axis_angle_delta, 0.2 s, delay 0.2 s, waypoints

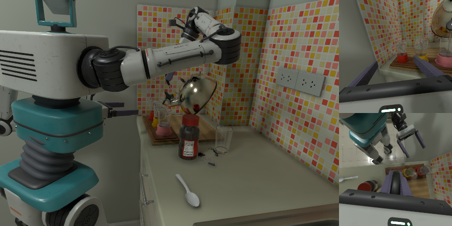R 414 -207 286, -20 36 -91, 88 48 0, 21. L 436 26 98, 92 -36 -13, -36 -93 -1, 128. Base. Camera -403 -654 437, 84 45 -32, 48 -87 5

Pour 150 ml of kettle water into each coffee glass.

right position: -0.1 0.1 0.2; rotation: -0.88 -0.48 0.05 1.5; gripper: 0.0
left position: 0.0 0.0 0.0; rotation: 1.00 0.09 0.04 0.5
base: 0.0 0.0 0.0
